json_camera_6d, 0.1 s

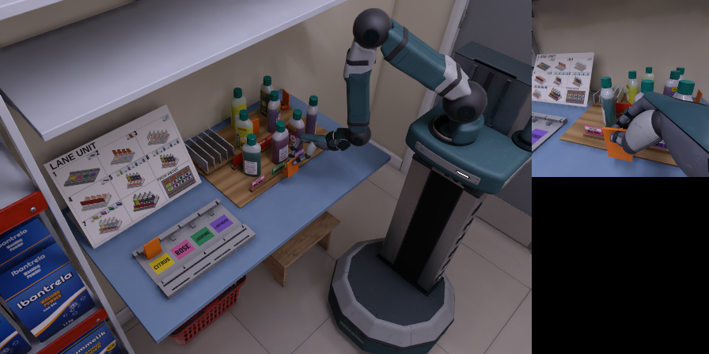R 92 -55 1490, -61 75 26, -60 -65 47, 0, tips 15 40 123, 21 53 125, 2 53 125. Base. Camera 2022, 1 -69 -72
{"arm": {"position": [0.092, -0.055, 1.490], "rotation": [-0.521, -0.127, -0.844, -0.600, -0.648, 0.468], "gripper": 0.000, "thumb": [0.015, 0.040, 0.123], "index": [0.021, 0.053, 0.125], "middle": [0.002, 0.053, 0.125]}, "base": [0.000, 0.000, 0.000]}

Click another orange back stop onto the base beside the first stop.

{"arm": {"position": [0.092, -0.055, 1.490], "rotation": [-0.521, -0.126, -0.844, -0.602, -0.647, 0.468], "gripper": 0.000, "thumb": [0.021, 0.077, 0.101], "index": [0.019, 0.025, 0.109], "middle": [0.005, 0.040, 0.117]}, "base": [0.057, 0.000, 0.000]}
